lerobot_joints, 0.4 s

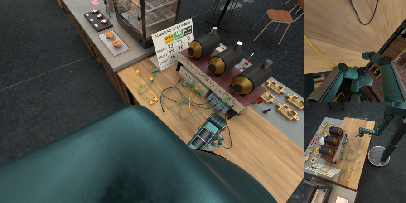R joints -16 7 103 0 -108 95, 423 4 107, 15 -62 -77, 14 -76 64, 41, tips 0 29 106, 25 14 153, -25 14 152. Torso joints 835. Base. Head 61 60. Camera 63 58 852, 24 43 -87, 87 -49 0
{"j1.pos": -16.3, "j2.pos": 6.6, "j3.pos": 103.4, "j4.pos": 0.4, "j5.pos": -108.3, "j6.pos": 94.8, "grip.pos": 28, "thumb_x.pos": 0.0, "thumb_y.pos": 29.4, "thumb_z.pos": 106.3, "index_x.pos": 24.8, "index_y.pos": 14.3, "index_z.pos": 152.6, "middle_x.pos": -24.9, "middle_y.pos": 14.4, "middle_z.pos": 152.1, "t1.pos": 834.5, "forward.pos": 0.0, "left.pos": 0.0, "turn_left.pos": 0.0, "pan.pos": 60.7, "tilt.pos": 60.3}

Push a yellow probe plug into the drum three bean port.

{"j1.pos": -8.7, "j2.pos": -2.0, "j3.pos": 107.4, "j4.pos": 4.3, "j5.pos": -102.9, "j6.pos": 115.3, "grip.pos": 28, "thumb_x.pos": 0.0, "thumb_y.pos": 29.3, "thumb_z.pos": 106.4, "index_x.pos": 24.4, "index_y.pos": 13.8, "index_z.pos": 152.9, "middle_x.pos": -25.2, "middle_y.pos": 14.0, "middle_z.pos": 152.0, "t1.pos": 834.5, "forward.pos": 0.0, "left.pos": 0.0, "turn_left.pos": 0.0, "pan.pos": 60.7, "tilt.pos": 60.3}
